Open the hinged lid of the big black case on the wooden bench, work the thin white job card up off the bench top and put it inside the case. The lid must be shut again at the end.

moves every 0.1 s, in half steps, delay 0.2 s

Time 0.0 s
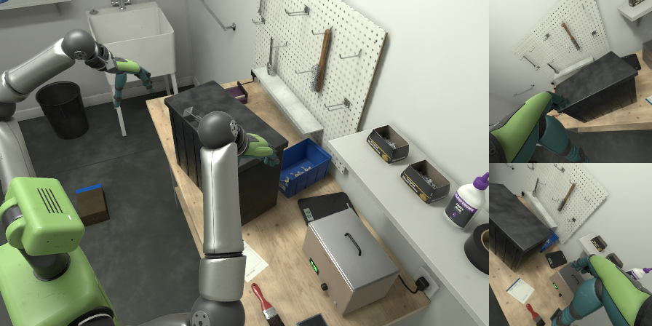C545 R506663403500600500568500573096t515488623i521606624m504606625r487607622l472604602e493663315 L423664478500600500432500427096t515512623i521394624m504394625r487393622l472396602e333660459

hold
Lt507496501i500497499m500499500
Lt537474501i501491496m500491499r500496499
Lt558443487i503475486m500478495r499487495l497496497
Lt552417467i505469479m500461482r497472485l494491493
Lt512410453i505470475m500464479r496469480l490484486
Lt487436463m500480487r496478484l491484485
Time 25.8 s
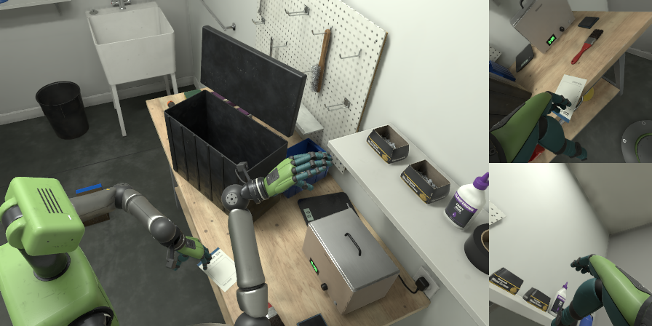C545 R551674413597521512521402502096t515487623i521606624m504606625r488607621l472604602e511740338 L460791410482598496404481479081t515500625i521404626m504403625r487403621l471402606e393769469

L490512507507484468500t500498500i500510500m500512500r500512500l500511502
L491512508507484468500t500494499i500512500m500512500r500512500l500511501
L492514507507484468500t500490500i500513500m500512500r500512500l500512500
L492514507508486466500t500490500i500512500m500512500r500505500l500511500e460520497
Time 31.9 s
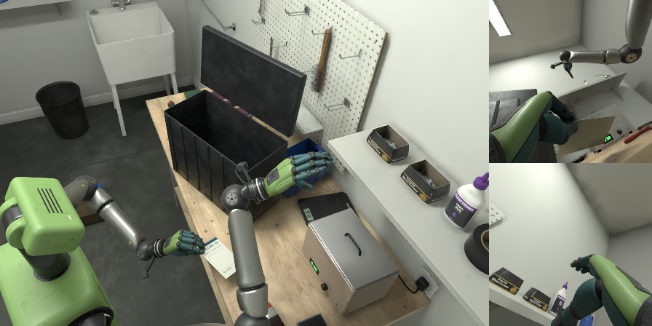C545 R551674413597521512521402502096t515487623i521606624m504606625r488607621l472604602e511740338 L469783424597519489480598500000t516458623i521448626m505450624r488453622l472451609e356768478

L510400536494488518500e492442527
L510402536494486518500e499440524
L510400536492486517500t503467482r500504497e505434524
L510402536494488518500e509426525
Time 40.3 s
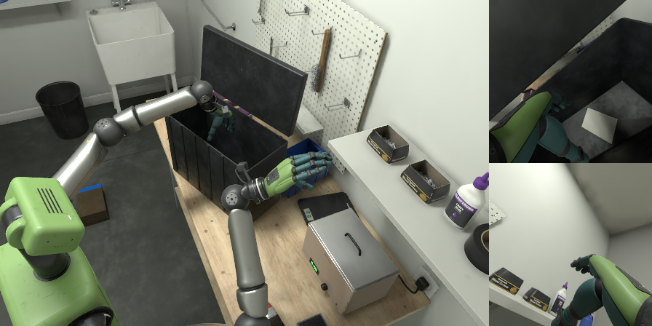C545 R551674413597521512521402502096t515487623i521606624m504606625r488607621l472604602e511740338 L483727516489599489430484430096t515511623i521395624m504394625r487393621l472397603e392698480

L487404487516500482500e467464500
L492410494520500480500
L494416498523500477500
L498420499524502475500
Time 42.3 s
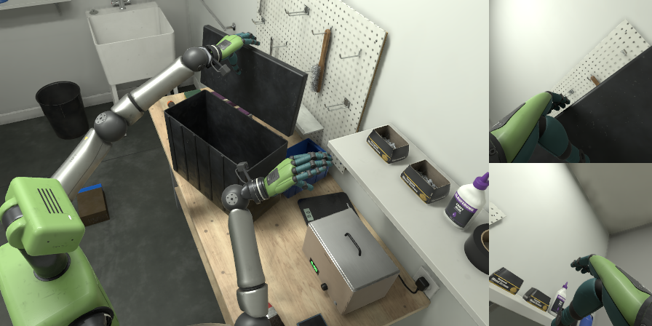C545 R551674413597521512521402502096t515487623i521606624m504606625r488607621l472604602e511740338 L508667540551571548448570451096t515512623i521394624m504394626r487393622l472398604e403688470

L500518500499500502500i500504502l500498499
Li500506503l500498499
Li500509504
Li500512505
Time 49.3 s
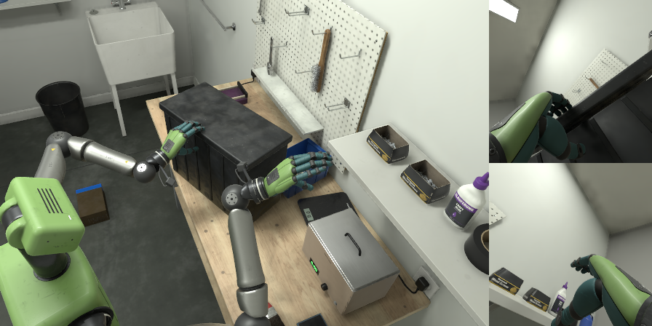C545 R551674413597521512521402502096t515487623i521606624m504606625r488607621l472604602e511740338 L464723498566538565473593474071t515496624i521410625m504410625r488410621l473408608e345725490

L503532502i500504501m500504500
L503532502498500503500i500506501m500506500
L502528504i500509501m500509500r500506501
Li500511501m500511500r500507501
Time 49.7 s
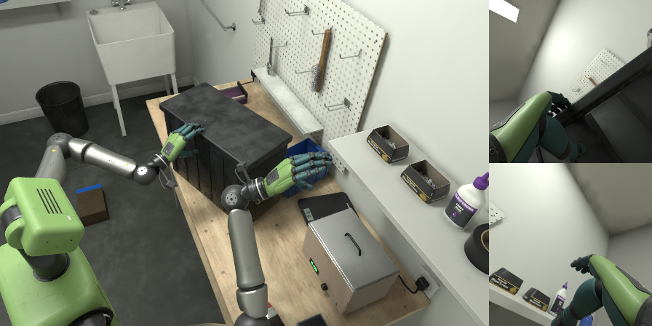C545 R551674413597521512521402502096t515487623i521606624m504606625r488607621l472604602e511740338 L464726497566537566474593474076t515496624i521404625m504404625r487406621l473408608e346727490

L504508505i500512501m500512500r500508501
L505494504i500513501m500512500
L497482498i500512501m500512500r500507500
L487472487
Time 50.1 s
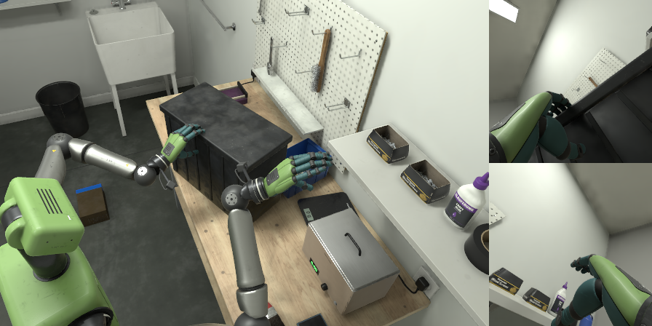C545 R551674413597521512521402502096t515487623i521606624m504606625r488607621l472604602e511740338 L464725498566537566473593474072t515496624i521408625m504408625r487409622l473408608e345727490

L469468471r500499500e480482497
L454472455i500497500m500497500r500496500e472484496
L454480455i500494499m500493500e474490495
L466486466i500493499
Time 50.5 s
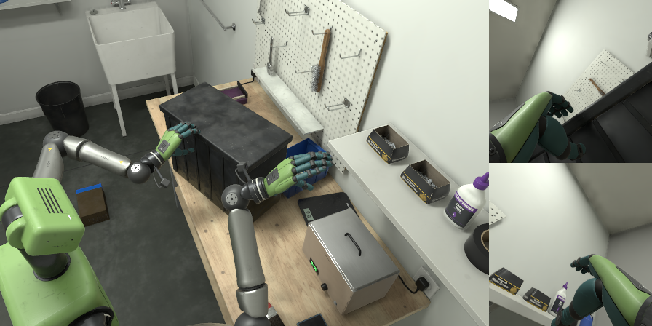C545 R551674413597521512521402502096t515487623i521606624m504606625r488607621l472604602e511740338 L460720493565539565472592473062t515496624i521418626m504418625r487413622l473408608e343725490

L480492480
Li500498500
Lm500499500
hold
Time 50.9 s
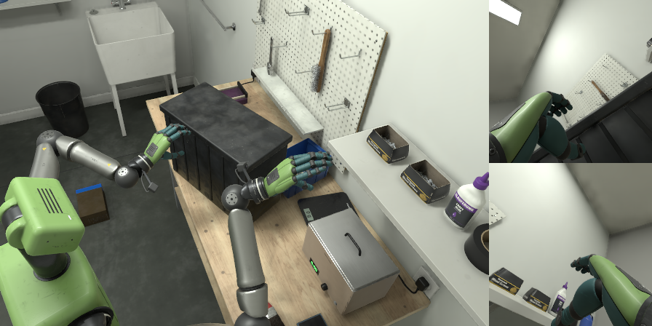C545 R551674413597521512521402502096t515487623i521606624m504606625r488607621l472604602e511740338 L453717486565539565472592473069t515496624i521411625m504411625r487410622l473408608e339723489

hold
hold
hold
hold
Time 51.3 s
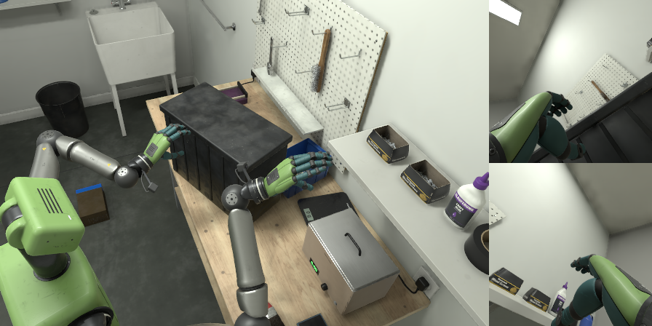C545 R551674413597521512521402502096t515487623i521606624m504606625r488607621l472604602e511740338 L453717486565539565472592473070t515496624i521411625m504411625r487410622l473408608e339723489

hold
hold
hold
hold
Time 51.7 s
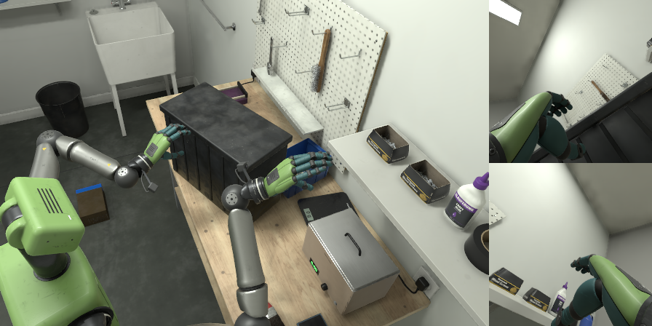C545 R551674413597521512521402502096t515487623i521606624m504606625r488607621l472604602e511740338 L453717486565539565472592473070t515496624i521411625m504411625r487410622l473408608e339723489

done
